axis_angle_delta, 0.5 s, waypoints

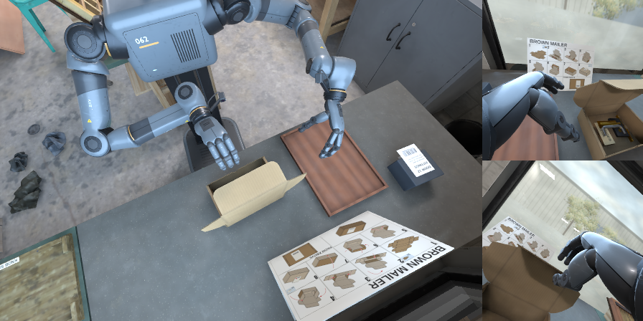R 505 76 1088, 68 17 -72, 71 12 69, 30, tips 17 23 123, 26 70 124, 6 70 124, -15 71 121. L 505 345 1029, 18 -69 -70, -97 -25 0, 94, tips 17 7 123, 29 -103 124, 6 -104 125, -18 -104 121. Base. Camera 770 67 1690, -38 5 -92, 30 95 -7

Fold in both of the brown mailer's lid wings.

right position: 1.9 -6.1 1.5; rotation: 0.58 0.78 0.22 11.5; gripper: 2.2; thumb: 0.1 0.9 -0.1; index: 0.0 -0.4 -0.1; middle: 0.0 -0.3 -0.1; ring: 0.0 -0.2 0.0
left position: 1.4 -0.3 -0.1; rotation: 0.55 -0.75 0.36 0.6; gripper: 4.6; thumb: 0.0 -2.8 0.1; index: -0.2 2.4 0.0; middle: 0.0 2.4 0.0; ring: 0.2 2.4 0.0
base: 0.0 0.0 0.0
